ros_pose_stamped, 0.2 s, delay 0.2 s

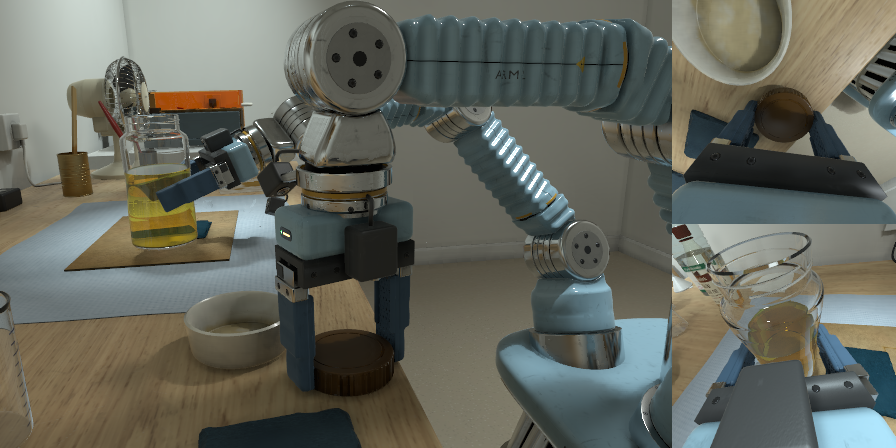R 759 -44 91, 89 30 -34, 32 -95 0, 86. L 564 304 16, 0 0 -100, -93 -37 0, 72. Camera 620 673 221, -13 -96 -25, -99 14 -2
right_pose: {position: {x: 0.7588, y: -0.0442, z: 0.0906}, orientation: {x: -0.808, y: -0.131, z: -0.566, w: 0.093}}
right_gripper: {position: 0.0859}
left_pose: {position: {x: 0.5640, y: 0.3037, z: 0.0157}, orientation: {x: -0.828, y: 0.560, z: -0.001, w: 0.001}}
left_gripper: {position: 0.0724}

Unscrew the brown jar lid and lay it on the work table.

right_pose: {position: {x: 0.7590, y: -0.0450, z: 0.0859}, orientation: {x: -0.807, y: -0.131, z: -0.569, w: 0.093}}
right_gripper: {position: 0.0759}
left_pose: {position: {x: 0.5637, y: 0.3039, z: 0.0158}, orientation: {x: -0.828, y: 0.560, z: -0.001, w: 0.001}}
left_gripper: {position: 0.0864}
